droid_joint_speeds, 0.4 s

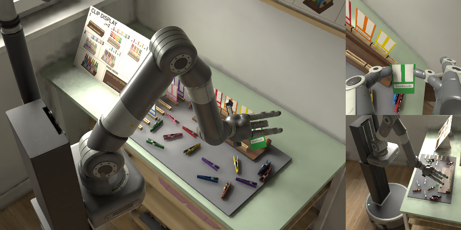R joints 16 29 7 136 -11 -49 66, 651 -16 164, 83 16 -53, 48 -68 55, 49, tips 0 -38 161, 30 100 174, 0 34 162, -30 94 176. Torso joints 731. Base. Camera -231 -852 1361, 38 61 -69, 84 -54 0

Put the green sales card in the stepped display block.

[0.44, 0.31, 0.41, -0.07, 0.24, -0.76, 0.97, 0.78, 0.000, 0.000, 0.000, 0.000, 0.000, 0.000, 0.000, 0.000, 0.000, 0.000, 0.000, 0.000, 0.000, 0.000, 0.000, 0.000]
